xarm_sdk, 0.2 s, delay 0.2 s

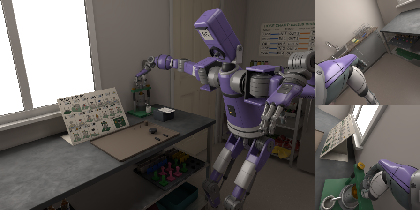R 249 -787 229, 0 0 -100, 93 -37 0, 28, tips 15 25 124, 24 68 126, 6 67 125, -10 40 66. L 329 452 322, 0 0 -100, -100 -9 0, 96, tips 15 12 123, 21 -106 124, 4 -106 125, -13 -107 122. Base. Camera 980 881 611, -45 -85 -29, -88 47 -3
right.set_servo_cartesian([249.2, -787.0, 229.4, 180.0, -0.2, 68.2])
right.set_gripper_position(244)
right.move_thumb(15.4, 25.1, 123.8)
right.move_index(23.9, 68.0, 125.7)
right.move_middle(6.3, 67.3, 125.1)
right.move_ring(-9.8, 40.2, 65.9)
left.set_servo_cartesian([329.0, 452.1, 321.6, 180.0, -0.1, -85.1])
left.set_gripper_position(850)
left.move_thumb(15.1, 12.0, 123.1)
left.move_index(21.1, -105.7, 124.2)
left.move_middle(4.0, -106.2, 125.3)
left.move_ring(-12.5, -106.9, 121.5)
base.move(0.0, 0.0, 0.0)

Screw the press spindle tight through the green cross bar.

right.set_servo_cartesian([248.6, -786.2, 229.1, 180.2, -0.2, 39.3])
right.set_gripper_position(89)
right.move_thumb(17.1, 43.9, 118.3)
right.move_index(22.8, 56.4, 122.5)
right.move_middle(5.4, 58.6, 121.5)
right.move_ring(-9.8, 40.2, 62.9)
left.set_servo_cartesian([328.9, 452.4, 321.5, 180.0, -0.1, -85.1])
base.move(0.1, -0.1, 0.0)
